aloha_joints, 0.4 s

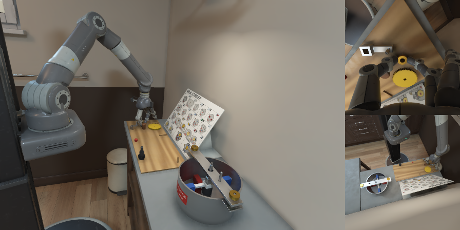R joints -43 42 -28 102 14 51 -40, 572 204 31, 0 0 -100, 88 47 0, 22, tips 0 -24 176, 30 111 168, 0 21 178, -30 108 170. Torso joints 778. Camera 24 -788 525, 58 73 -36, 80 -59 9
[-0.758, 0.726, -0.495, 1.782, 0.247, 0.882, -0.706, 0.14, 0.000, -0.024, 0.176, 0.030, 0.111, 0.168, 0.000, 0.021, 0.178, -0.030, 0.108, 0.170, 0.778]

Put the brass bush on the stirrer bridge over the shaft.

[-0.767, 0.691, -0.508, 1.788, 0.219, 0.910, -0.702, 0.05, 0.000, -0.014, 0.173, 0.030, 0.099, 0.175, 0.000, 0.008, 0.173, -0.030, 0.109, 0.170, 0.778]
